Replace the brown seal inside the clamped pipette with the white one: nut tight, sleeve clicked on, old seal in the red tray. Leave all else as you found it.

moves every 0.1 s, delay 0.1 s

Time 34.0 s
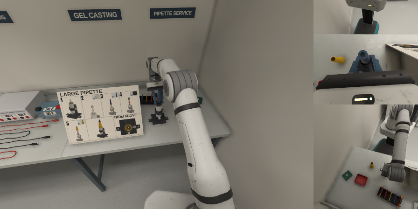C542 R503630394514582444403499475032e518559339

R500498500501500500513
R500499500
R500499500501503500500
R499500500500507500500
R499501500500517500500
R499501500500528500500
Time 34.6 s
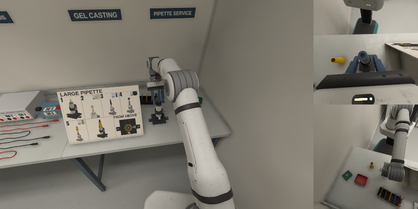C542 R502630395511582444402500480045e519559340

R500500500500538500500
R499500500500545500500
R498500501500549501500
R498499501500550501500
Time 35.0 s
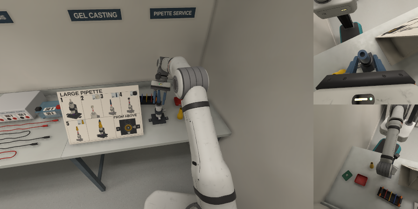C542 R502631395482582446405500532045e527555338

R499499502500549501500
R499499502500549501500
R499499502500549500500
R499499502500549500500
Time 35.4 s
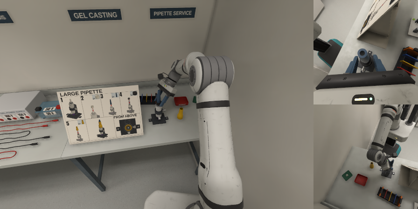C542 R501630396449582473453500588045e536542327

R500500502501549500500
R501500502501549500500
R500500502500548500500
R501500502500547501500
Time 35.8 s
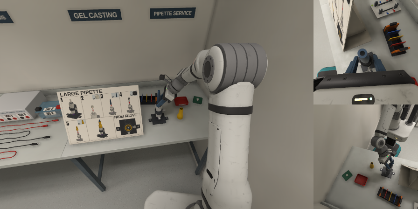C542 R501631397444582514525500597045e537529311

R502500502500542500500
R502499501500534500500
R500499501501523500500
R500500500500514500500
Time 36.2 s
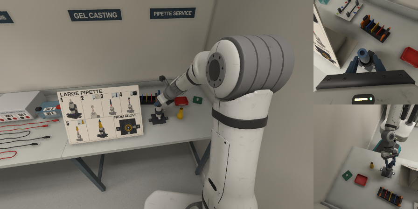C542 R502631397463582544577501564045e534524300

R500500500500506500500
R500500500
hold
hold
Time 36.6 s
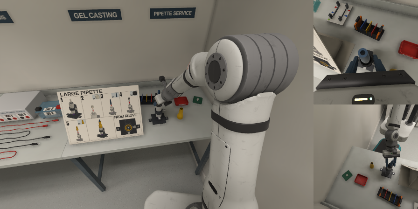C542 R502631397469582548584500554045e533523298

R500500501500500500460
R500500501500499500460
R500499500500494500460
R500499499500488500466
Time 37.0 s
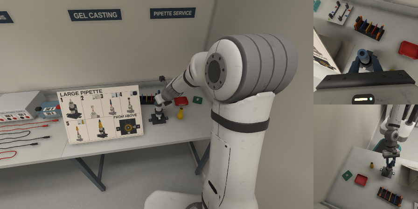C542 R502631397468582548583500556032e533523298

R500499499500478499500
R500499499500467499500
R499499499500456499500
R500499498501447499500
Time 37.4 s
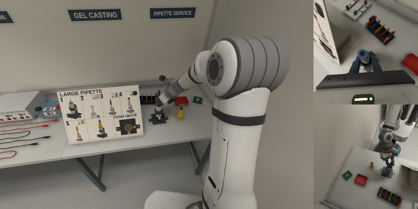C542 R501631397452582531555501583032e535525302

R500499498501443499500
R501498498501443499500
R501498498501443499500
R502498498501443499500
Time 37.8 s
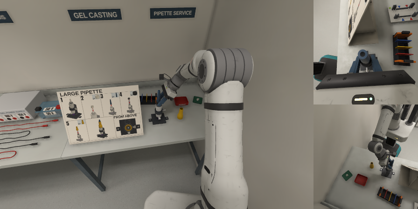C542 R501630395444582485475501597032e537535320

R502498499501443500500
R503497499501443500500
R503497499502443500500
R503497500501445500500
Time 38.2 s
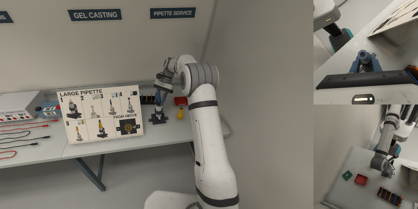C542 R502630394475582448410500544032e530551335

R502497500501453500500
R502496501501464500500
R501496501501477500500
R500496501501487500500
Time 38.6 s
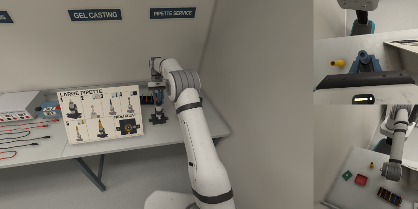C542 R503630394510582443402500483032e520559340

R500496501501494500500
hold
R500496501501499500500
hold
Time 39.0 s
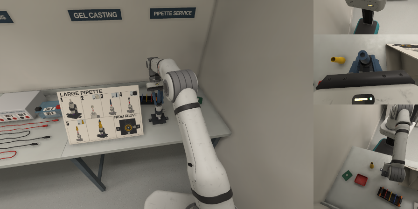C542 R503630394514582444403500475032e518559339

hold
R500497501501500500513
R500499501501501500500
R500499501501503500500
R499500500500507500500
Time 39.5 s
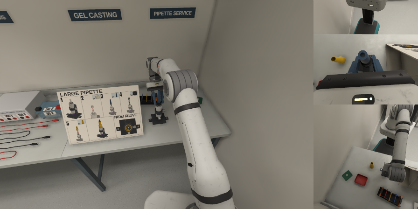C542 R503630395514582445403500475040e518559340

R499501500500517500500
R499501500500528500500
R499500500500542501500
R498499500500552501500
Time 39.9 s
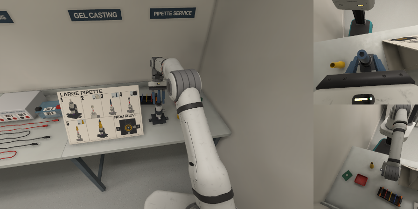C542 R502630395500582443400500500045e522558340

R498499500500556501500
R498500501500557501500
R498500502500558501500
R499499503500558500500
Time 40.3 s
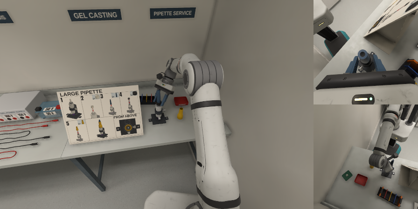C542 R501631395458582461431500572045e533547332

R500499503500557500500
R500499502500557501500
R500500502501557501500
R501500502500555500500
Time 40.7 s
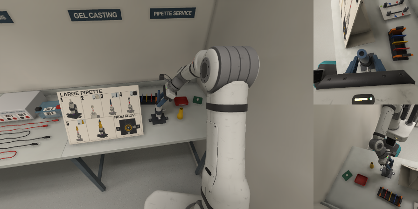C542 R501630396443582506511500599045e537532314

R502500502500546500500
R502500502500536500500
R501500501500524500500
R500499501501513500500
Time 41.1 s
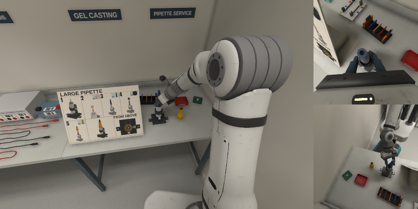C542 R502631397460582541572501569045e534524301

R500499500501505500500
R500499500
hold
hold
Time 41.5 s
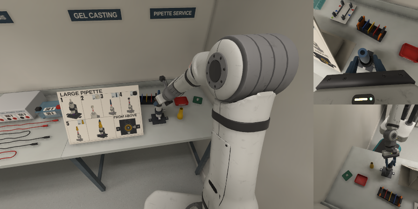C542 R502630397465581546580500560045e533523298

R500500500499500500460
R500500500499499500460
R499500501500494499460
R499500500500489499460
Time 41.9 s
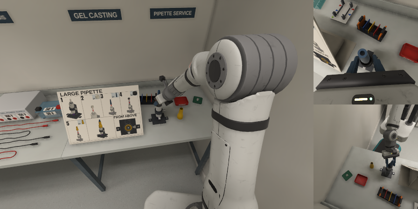C542 R502631397465582545579500561037e533523299

R500500499500478500500
R499500499500467500500
R499500499500456499500
R499500498501449499500
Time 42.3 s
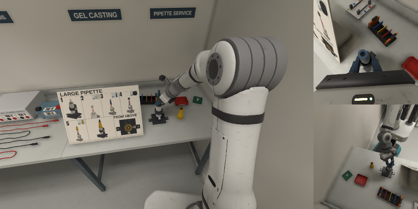C542 R501630397450582528550500587032e535525304

R500499498501446499500
R500499499501445499500
R501499499501445499500
R501499499501445499500
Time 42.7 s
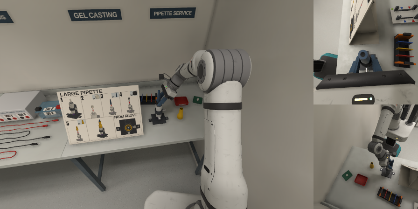C542 R501630395445582483471500596032e537536321

R502498499501445499500
R502498500501445499500
R502498500501445499500
R502498501501447500500
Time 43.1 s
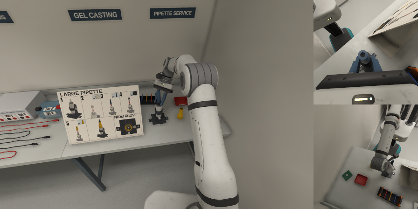C542 R502630394475582448410500543032e530551336

R501498501501455500500
R500499501501464499500
R500499501501476499500
R500499501500487500500
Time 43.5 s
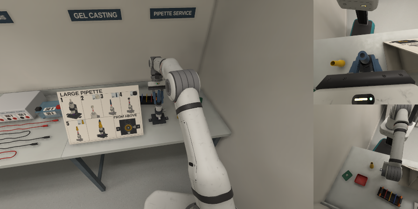C542 R502630395510582444402500482032e520559340

R499499501500494500500
hold
hold
R499501501500499500510
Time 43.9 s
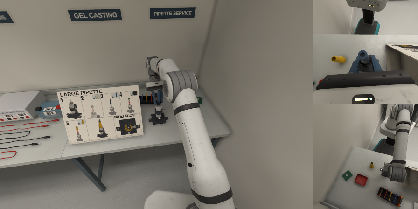C542 R502630395515582445403500474032e517559340

R499503501501497500500
hold
hold
R500500500500502500500
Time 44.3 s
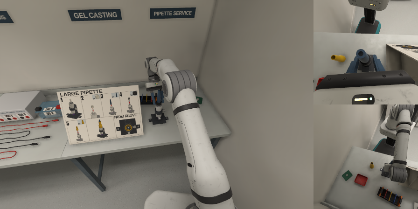C542 R502630395517582446404500471042e517559340

R500500500500504500500
R500500500500506500500
R500499499500508501500
R499498499500517501500
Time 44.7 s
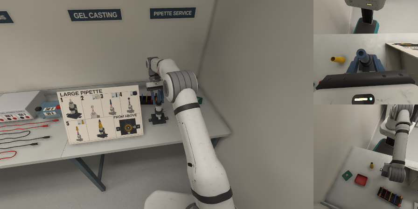C542 R502630395513582445402500478042e518560340

R499497500500528500500
R499496500500539500500
R498496500500546501500
R498495500500548501500
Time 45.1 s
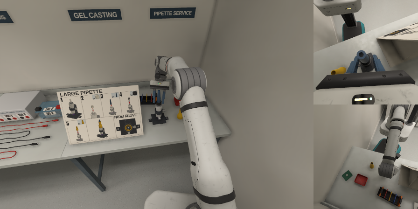C542 R501629395486582445403500524042e524557339

R499495501500549501500
R499495502500549501500
R499495502500549500500
R499495502500549500500
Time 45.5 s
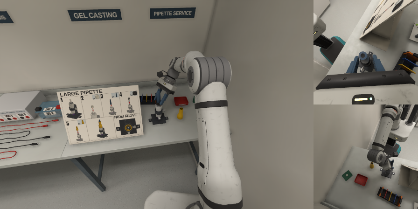C542 R501627396452582468445500583042e534544330

R500495502500549501500
R501495502500549501500
R500495502500549500500
R500495502500549500500
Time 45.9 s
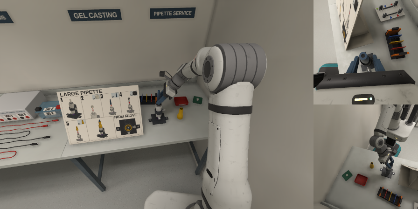C542 R501626397443582508515501599042e537531314

R501496501501547500500
R502496501501542500500
R501496501500534500500
R501498502500523500500
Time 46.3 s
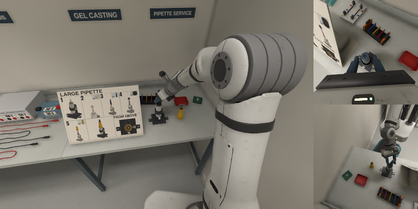C542 R501624397461582542573500568042e535523298

R500499502500514500500
hold
hold
R501500500500500500500
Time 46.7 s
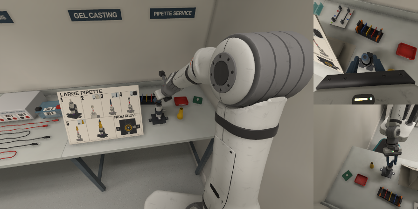C542 R501624397469582548584500554042e533521294

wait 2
R500500500500500500460
R501500500500500500460
R501500500500500500460
R500499500500500500461
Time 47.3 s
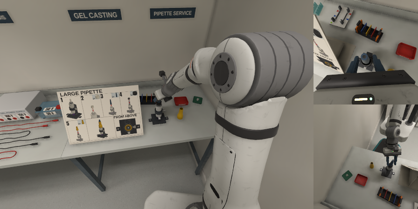C542 R502624397469582548584500554039e533521294

R500496500
R500493500
R500492500
R500492500
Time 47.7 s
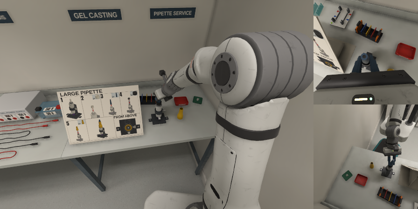C542 R502622397469582548584500554021e533521293

R500491500
hold
hold
hold
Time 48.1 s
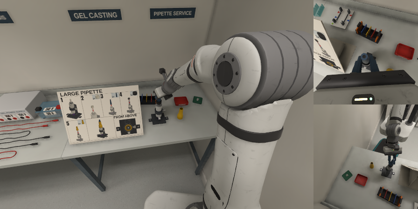C542 R502620397469582548584500554021e533521292

hold
hold
R500491500
R501480499
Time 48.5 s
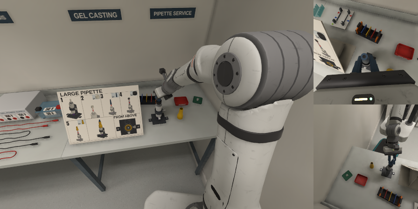C542 R502620397469582548584500554021e534521292

R504474497
R509478494500501500500
R521492488
R532508482500502500500
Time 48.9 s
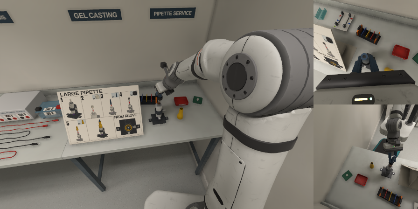C542 R504611396469582548584500554021e535519286

R539521478500503500500
R540529478500503500500
R535537481
R529544485500502499500
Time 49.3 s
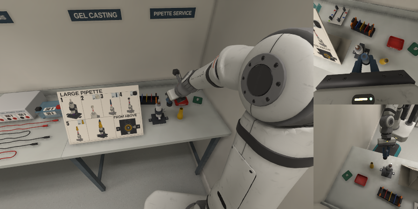C542 R519618387470581550586500551021e539517281

R521550489
R514553492500501500500
R508554496
R504552498
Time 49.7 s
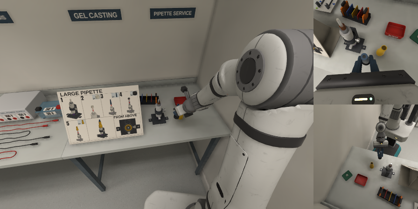C542 R529639382471582550587500549021e541520292

R502543499
R501531500
R500519500
R500510500
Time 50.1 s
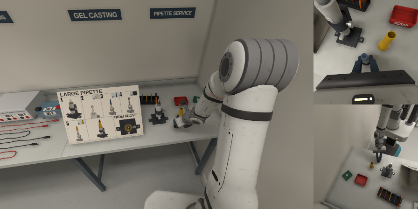C542 R530658381471582550587501549021e543528308

hold
R500502500
hold
hold
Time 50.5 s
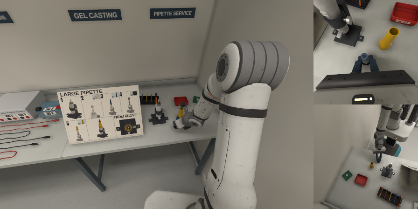C542 R530660381471581551587500549021e543529310

R500501500500500499521
hold
hold
R500499501
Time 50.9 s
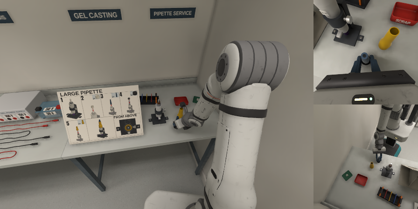C542 R530661381472582551587500549030e543529310

R499491500
R499482500
R500470499
R500460500
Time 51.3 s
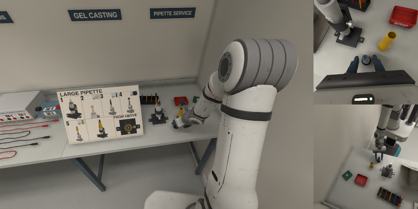C542 R530655381472582551587500549042e543527307

R497458501
R492461504499500500500
R482463510499499500500
R472464515499498500500
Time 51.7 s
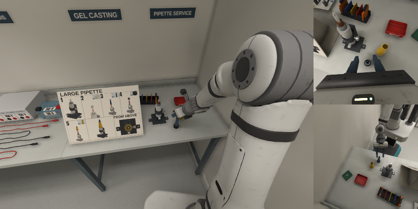C542 R527638383472582550587500549042e541521292

R467467518500498500500
R465469519500498501500
R465471519500498501500
R467475518500498500500
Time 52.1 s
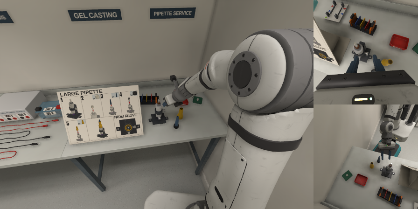C542 R513624391470582549585500552042e537519288

R473483515500498500500
R480491511
R489498506
R495502502
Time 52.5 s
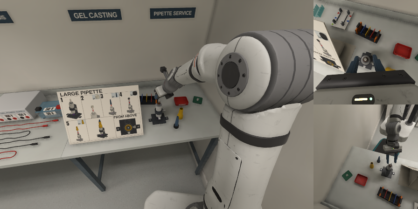C542 R502618397470582548584500554042e534520290

R499502501500499500500
hold
hold
hold
